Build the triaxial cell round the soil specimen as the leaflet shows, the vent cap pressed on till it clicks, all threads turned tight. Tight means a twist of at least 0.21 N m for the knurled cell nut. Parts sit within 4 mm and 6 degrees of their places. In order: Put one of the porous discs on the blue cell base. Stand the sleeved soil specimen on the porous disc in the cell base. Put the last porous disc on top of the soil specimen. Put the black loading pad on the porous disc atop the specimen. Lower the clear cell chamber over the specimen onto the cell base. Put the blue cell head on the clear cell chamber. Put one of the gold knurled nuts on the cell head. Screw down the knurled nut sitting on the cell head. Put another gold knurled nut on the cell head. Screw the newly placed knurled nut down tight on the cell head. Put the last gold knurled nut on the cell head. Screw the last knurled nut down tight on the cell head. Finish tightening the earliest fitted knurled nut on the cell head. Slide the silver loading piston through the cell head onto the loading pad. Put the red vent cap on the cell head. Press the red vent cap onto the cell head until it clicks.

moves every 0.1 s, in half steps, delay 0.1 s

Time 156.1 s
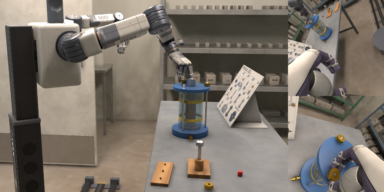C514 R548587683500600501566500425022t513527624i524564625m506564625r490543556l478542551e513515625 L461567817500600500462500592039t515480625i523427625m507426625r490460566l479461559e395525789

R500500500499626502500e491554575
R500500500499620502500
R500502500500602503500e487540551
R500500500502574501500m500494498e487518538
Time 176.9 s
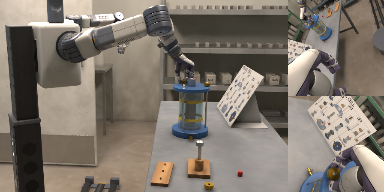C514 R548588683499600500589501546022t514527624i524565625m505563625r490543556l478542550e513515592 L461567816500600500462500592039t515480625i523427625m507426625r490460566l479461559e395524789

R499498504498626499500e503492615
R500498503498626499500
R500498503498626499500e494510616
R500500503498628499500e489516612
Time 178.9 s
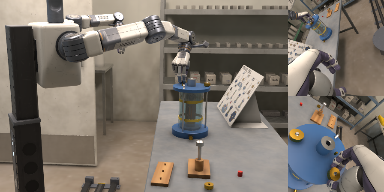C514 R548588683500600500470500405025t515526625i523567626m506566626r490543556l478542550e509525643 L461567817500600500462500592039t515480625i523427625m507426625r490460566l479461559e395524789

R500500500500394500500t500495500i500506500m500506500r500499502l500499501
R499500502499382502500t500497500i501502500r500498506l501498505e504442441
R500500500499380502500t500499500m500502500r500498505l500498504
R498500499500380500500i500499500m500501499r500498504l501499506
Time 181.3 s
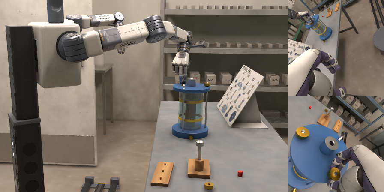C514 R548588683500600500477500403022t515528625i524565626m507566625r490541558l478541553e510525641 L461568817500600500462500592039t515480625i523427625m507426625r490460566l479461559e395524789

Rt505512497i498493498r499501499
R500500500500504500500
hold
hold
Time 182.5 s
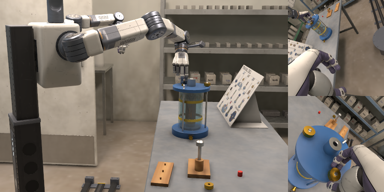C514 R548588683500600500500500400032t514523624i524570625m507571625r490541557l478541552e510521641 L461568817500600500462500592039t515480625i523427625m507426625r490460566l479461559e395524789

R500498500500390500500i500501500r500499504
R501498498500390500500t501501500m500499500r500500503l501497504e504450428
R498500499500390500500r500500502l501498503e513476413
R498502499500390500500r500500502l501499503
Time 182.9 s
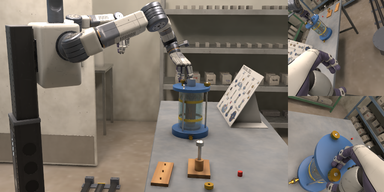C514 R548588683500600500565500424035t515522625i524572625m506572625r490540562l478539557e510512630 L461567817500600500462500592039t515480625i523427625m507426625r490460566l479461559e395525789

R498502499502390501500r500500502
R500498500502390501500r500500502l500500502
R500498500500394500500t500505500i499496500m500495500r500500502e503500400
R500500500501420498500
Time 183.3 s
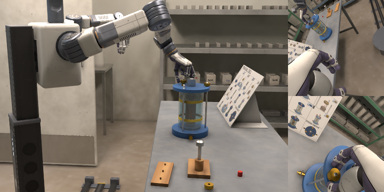C514 R548588683500600500599500486034t515522625i524572625m506571625r490540565l479539559e513510611 L461568817500600500462500592039t515480625i523427625m507426625r490460566l479461559e395525789

R501500498501450498500t500505500i500496500m500495500
R500502500500476500500t499500500i500496500m500495500
R502502501500490500500i500496500m500495500
Ri500496500m500501500
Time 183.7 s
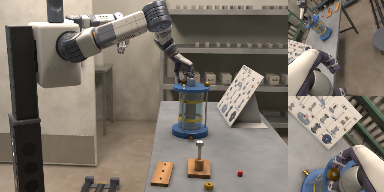C514 R548588683501600500598499518025t515525625i524566625m506566625r490540566l478539560e513511601 L461567817500600500462500592039t515480625i523427625m507426625r490460566l479461559e395524789

R500502500502504501500i500496500
R498500499500526500500i500496500m500502500
R500500500500548500500t501508498i499498499m500495499l501500499e499490546
R500500500500544500500t501513497i499496498m500492498r500500497l501500497
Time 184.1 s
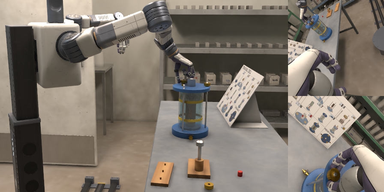C514 R548588683500600500600500509025t514525625i524564626m506567625r490540566l478539560e513511601 L461567817500600500462500592039t515480625i523427625m507426625r490460566l479461559e395524789

R500500500t501511498m500494499
Rt503512498i499495499m499494498r500500497
Rt504513497i499495499m499492497r500500497l501501497
Rt505515496i499493498
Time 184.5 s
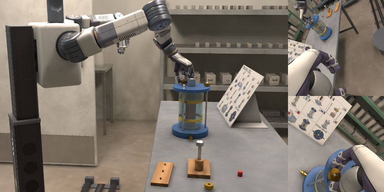C514 R548588683500600500600500495023t513527624i524564625m506565626r490540563l479539557e513510606 L461568817500600500462500592039t515480625i523427625m507426625r490460566l479461559e395524789

R501500498499514502500t505518495i498492497m500490496r500500497
R501500498499538502500t505520494i498491497m500489496r500500497l500500498
R501500498500546500500l500500498
R500500497498532499500r500501498l500500498
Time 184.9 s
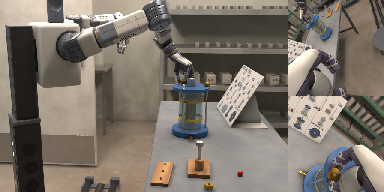C514 R548588683500600500599500486022t513527624i524564625m507565625r490540560l479540554e513510609 L461568817500600500462500592039t515480625i523427625m507426625r490460566l479461559e395524789

R500500497l500501498
hold
Rt506520494r499501499
R500500497502504501500
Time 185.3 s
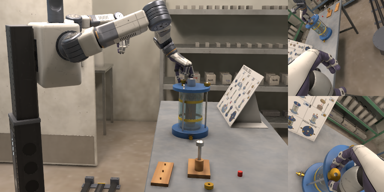C514 R548588683500600500596500472022t513527624i524564625m507565625r491541558l479541552e513511613 L461568817500600500462500592039t515480625i523427625m507426625r490460566l479461559e395524789

R500500497502526501500e497498523
R500500497500546500500t506520494r500501499l500501499
R498500499498540499500
R498500499
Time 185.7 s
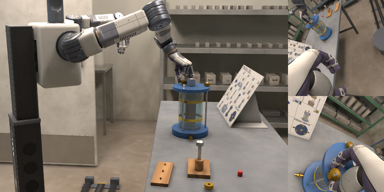C514 R548588683500600500590500456022t513527624i524563625m507565625r490542557l478541551e513511616 L461568817500600500462500592039t515480625i523427625m507426625r490460566l479461559e395524789

R500500497500506500500
Rm498488495r500501499
hold
R498500499500512500500
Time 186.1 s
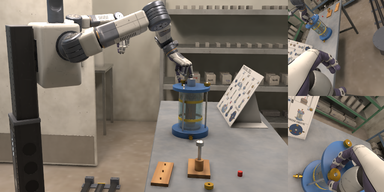C514 R548588683500600500587500451022t514527624i524563625m506565625r490542556l478542551e512511618 L461568817500600500462500592039t515480625i523427625m507426625r490460566l479461559e395524789

R498500499500534500500
R498500499500542500500
R498500499499530502500
hold
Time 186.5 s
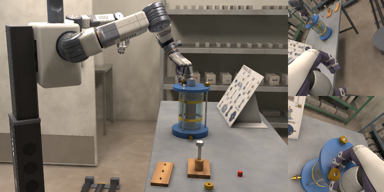C514 R548588683501600500577500436021t513527624i524563625m505564625r490543556l478542551e512512622 L461568817500600500462500592039t515480625i523427625m507426625r490460566l479461559e395524789

hold
hold
R498500499500512500500
R498500499500522500500t508520494e496500517
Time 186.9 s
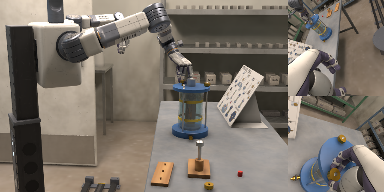C514 R548588683500600500575500434021t512528624i524563625m505564625r490543556l478542551e512513623 L461568817500600500462500592039t515480625i523427625m507426625r490460566l479461559e395524789

R498500499500520500500
hold
hold
hold
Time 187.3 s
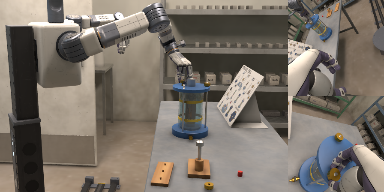C514 R548588683500600500568500427021t512528624i524563625m505564625r490543556l478542551e512513626 L461568817500600500462500592039t515480625i523427625m507426625r490460566l479461559e395524789

R498500499500514500500
R498500499500524500500
R498500499500522500500
Rt510520494
hold
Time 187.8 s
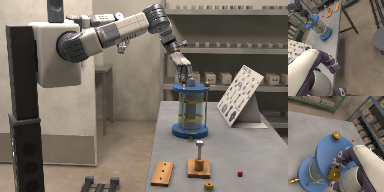C514 R548588683500600500560500420021t512528624i524563625m505564625r490543556l478542550e512514628 L461568817500600500462500592039t515480625i523427625m507426625r490460566l479461559e395524789

hold
R498500499500510500500
R498500499500518500500
R498500499500516500500
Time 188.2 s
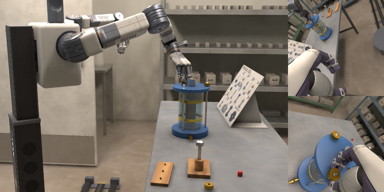C514 R548588683500600500559500419021t513527624i524563625m505564625r490543556l478542550e512514628 L461568817500600500462500592039t515480625i523427625m507426625r490460566l479461559e395524789

hold
hold
R498500499500498500500t507515496i498494498m500492497
R498500499500490500500t503505499i499498499m500497499
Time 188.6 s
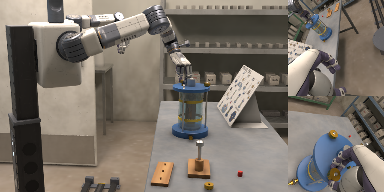C514 R548588683500600500553500415021t513527624i524563625m505564625r490543556l478542551e512515629 L461568817500600500462500592039t515480625i523427625m507426625r490460566l479461559e395524789

R498500499500468500500t500499500i500501500m500501500
R498500499502442501500t500497500i500503500m500503500e503478458
R500500500502412501500t500495500i500505500m500505500
R500500500500390500500t501495500i500506500m500506500r500499504l500499504
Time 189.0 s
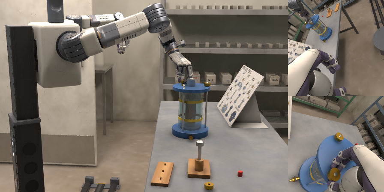C514 R548588683500600500568500427025t513525624i524565625m505566625r490543556l478542550e512513625 L461568817500600500462500592039t515480625i523427625m507426625r490460566l479461559e395524789

R500498500500376500500t502497500m501504500l500499503e504486393
R499498502500380500500t502506500i499497500m501495500r500498510l501498508
R499498502501408498500t501506500i499496500m501495500
R499500502501444498500t501506500m500495500
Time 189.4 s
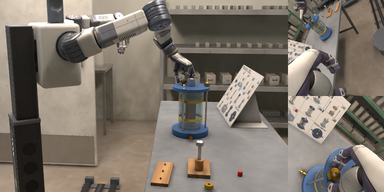C514 R548588683500600499600500501029t515524624i524569625m506568625r490541563l479540556e513510608 L461568817500600500462500592039t515480625i523427625m507426625r490460566l479461559e395525789

R500500500503474500500t500499500i500496500m500499500
R502500501502488501500t500503499i500499500m500498499
Rt500511497i499496499m500495498r500500498l500500499
R500500500500504500500t501516496i499495499m500493498r500500497l500500497
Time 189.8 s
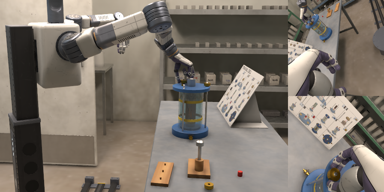C514 R548588683500600500598500519025t515526624i524566625m506566625r490540566l479539559e513512600 L461568817500600500462500592039t515480625i523427625m507426625r490460566l479461559e395525789

R500500500500528500500e497488529
R500500500500550500500t501515496i499495498m500493497r500500497
R502500501500544500500t502516496i499493498m499491497r500500497l501501498
Rt504518495i499493498m499490496l501501498
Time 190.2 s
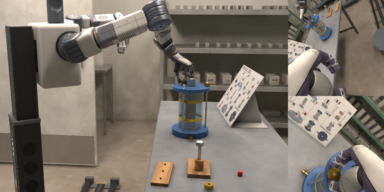C514 R548588683500600500600500500023t512528624i524565625m507566625r490540562l479539556e513511604 L461567817500600500462500592039t515480625i523427625m507426625r490460566l479461559e395525789

Rt507520494i499492498m499488496r500500497l501501498
Rt508521494l500500498
Rr500501497l500500498
R500500500500514500500l500500498
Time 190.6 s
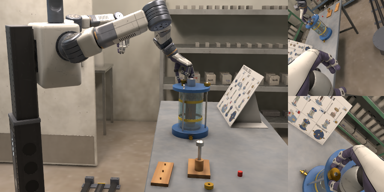C514 R548588683500600501600500495022t512528624i524565625m506566625r490540559l479540553e513511606 L461567817500600500462500592039t515480625i523427625m507426625r490460566l479461559e395525789

R500500500500540500500
R500500500500546500500t508521494r499501498l500501499
R500500503500532500500
hold
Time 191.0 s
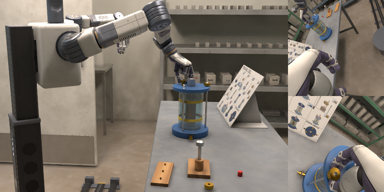C514 R548588683500600501597500475021t513528624i524565625m506565625r490542557l479541552e513511611 L461567817500600500462500592039t515480625i523427625m507426625r490460566l479461559e395525789

R500500500
hold
R500500500500502500500t508521493r500501499l500501499
R500500500499512502500
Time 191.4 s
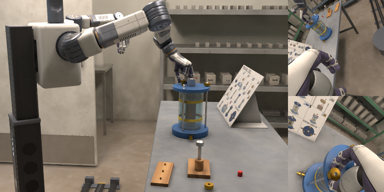C514 R548588683500600501596500472021t513528624i524564625m506565625r490542556l478541551e513511612 L461567817500600500462500592039t515480625i523427625m507426625r490460566l479461559e395525789

R500500500499520502500e497496523
R500500500500518500500
hold
Rt509520494i498492498m500488495
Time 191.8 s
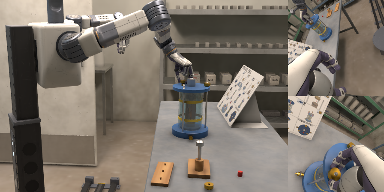C514 R548588683500600500593500464021t513529624i524564625m506566626r490543556l478542551e513510615 L461568817500600500462500592039t515480625i523427625m507426625r490460566l479461559e395525789

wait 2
Rt504510498i499496499m499494498
Rt499500500i500500499m499500500
Rt500498500i500502500m500502500
Rt500496500i500504500m500504500
Rt501492500i500508501m500508500r500499502l500499501
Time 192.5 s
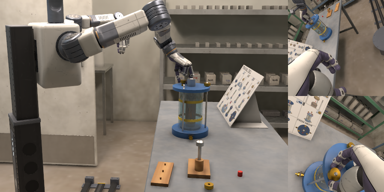C514 R548588683500600500593500463024t513527624i524566625m506567626r490543556l478542551e513510615 L461568817500600500462500592039t515480625i523427625m507426625r490460566l479461559e395525789

Rt501493500i499509501m500507500r500497503l501497503
Rt501496500i499505500m500504500r500498506l501497504
Rt501499500r500499504l501498506
Rr500500503
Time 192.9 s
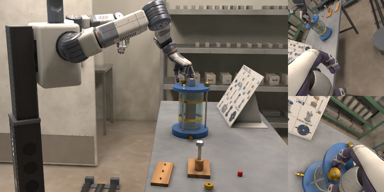C514 R548588683500600500593500463039t514520624i524574626m506574626r490540559l478540553e513510615 L461568817500600500462500592039t515480625i523427625m507426625r490460566l479461559e395525789

Rr500500502l500500503
Rr500500502l500500502
Rr500500502
Rr500500502l501500502
Rr500500502
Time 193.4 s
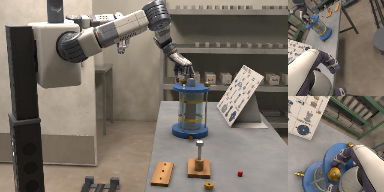C514 R548588683500600500593500463039t515520624i523574625m506574626r490540564l478539559e513510615 L461568817500600500462500592039t515480625i523427625m507426625r490460566l479461559e395525789

Rr500500502
Rm500499499
Rt501506499i500498500m500496499l500500499
Rt500503500i500497500m500497500l500500499
Rt501508499i500497500m500496499r500500499
Rt500502500i500497500m500496500r500500501l500500501
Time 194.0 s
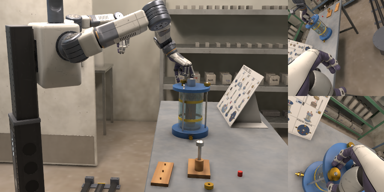C514 R548588683500600500593500463034t515523624i523572625m506571625r490540566l479539559e513510615 L461568817500600500462500592039t515480625i523427625m507426625r490460566l479461559e395525789

Rt500503500i500496500m501496500r500500501
Rt500502501m501496501r500500501
Ri500496500m500496500
Rt500498500i500496500m500501500
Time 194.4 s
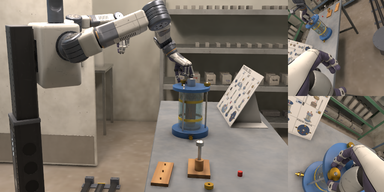C514 R548588683500600500593500463026t515526624i523568625m507567625r490540567l478539560e513510615 L461568817500600500462500592039t515480625i523427625m507426625r490460566l479461559e395525789

Ri500496500m500501500
Rt500507499i500499500m500496499r500500499l500500499
Rt501515497i499496499m500492498r500500497l501500497
Rt501516496i499495498
Rt501516496i499493498m499492497r500500497l501501497
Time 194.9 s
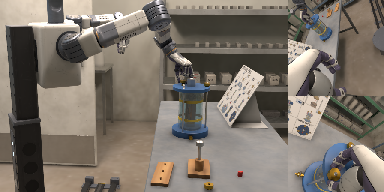C514 R548588683500600500593500463024t515527624i524566625m507566625r490540565l478539559e513510615 L461568817500600500462500592039t515480625i523427625m507426625r490460566l479461559e395525789

Rm499491497r500500497l501501497
Rr500500497
Rt502516496i499493498r500500497l500500498
Rt502517495r500500497l500500498
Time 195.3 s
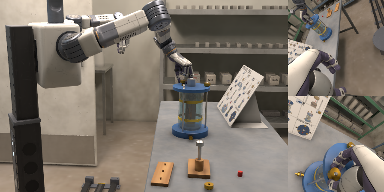C514 R548588683500600500593500463022t515528624i524566625m506566625r490540562l479540555e513510615 L461568817500600500462500592039t515480625i523427625m507426625r490460566l479461559e395525789

R500500500500506500500i499492498l500500498
R500500500500528500500r500501497l500501498
R500500500500548500500t502519494m500490496l500501498
R500500500499542502500t503521493i498491497m500489495
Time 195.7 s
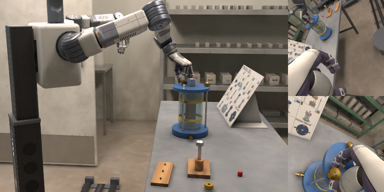C514 R548588683500600500592500461022t515529624i524566625m506566625r490540559l479540553e513511616 L461568817500600500462500592039t515480625i523427625m507426625r490460566l479461559e395525789

R498500499499522502500t505522493i498490497m500488495r500501499l500501499
R498500499500506500500t507521493i498491497m499487495
Rr499501499
hold
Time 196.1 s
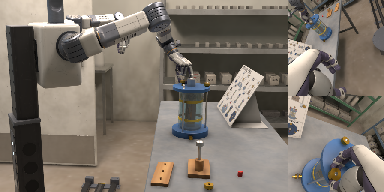C514 R548588684500600500581500442022t512529624i524565625m507567625r490541557l478541551e512512621 L461568817500600500462500592039t515480625i523427625m507426625r490460566l479461559e395525789

R500500497500514500500
R500500497500538500500t507521493r500502499e496504530
R500500497500546500500
R498500499500532500500
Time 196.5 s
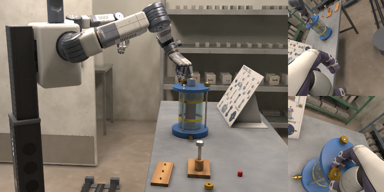C514 R548588683500600501576500435022t513529624i524565625m506567625r490542556l478542551e512513623 L461568817500600500462500592039t515480625i523427625m507426625r490460566l479461559e395525789

hold
hold
hold
R498500499499514502500
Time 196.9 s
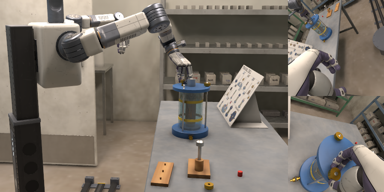C514 R548588683500600501566500425021t513529624i524565625m506566625r490543556l478542551e512513626 L461568817500600500462500592039t515480625i523427625m507426625r490460566l479461559e395524789

R498500499499524502500t508521493
R498500499500522500500
R498500499500512500500
hold
